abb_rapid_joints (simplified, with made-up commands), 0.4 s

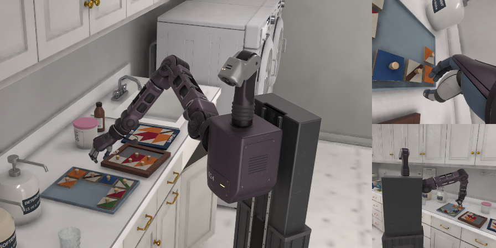R joints 23 116 -80 102 107 8 -30, 273 -592 935, 4 -39 -92, 100 9 1, 25, tips 13 20 105, 20 58 105, 6 58 105, -8 33 55, -18 33 50. Torso joints 698. Base. Camera 879 1100 1865, -46 -79 -40, -87 49 4
MoveAbsJ [23.4,115.5,-80.0,101.7,107.5,7.6,-29.6], v10, fine, tool0;
g_MoveTo 25.1;
Set_thumb [12.5,20.5,104.9];
Set_index [20.1,58.2,105.1];
Set_middle [5.6,58.1,105.1];
Set_ring [-8.1,33.3,55.1];
Set_little [-18.1,32.8,49.7];
Set_torso [697.7];
Set_base [0.0,0.0,0.0];

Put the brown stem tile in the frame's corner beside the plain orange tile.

MoveAbsJ [-14.8,118.8,-53.8,105.2,150.5,22.2,-49.2], v400, fine, tool0;
Set_thumb [12.6,20.6,104.9];
Set_index [20.2,58.0,105.1];
Set_middle [5.6,58.4,105.4];
Set_ring [-8.1,34.2,54.3];
Set_little [-18.0,32.8,49.7];
Set_torso [696.9];
Set_base [-0.1,0.0,0.0];
